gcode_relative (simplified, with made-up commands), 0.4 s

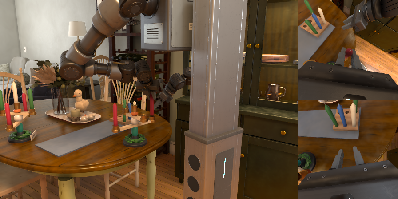R 448 -132 126, 54 35 -77, 55 -84 0, 30. L 316 -11 225, 40 -54 -74, -80 -60 0, 18. Base. Camera -740 749 525, 79 -56 -23, -58 -82 0

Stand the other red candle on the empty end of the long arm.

T2 G91 G1 X-0.1 Y0.5 Z-23.1 A0.0 B0.0 C0.0 S8.4
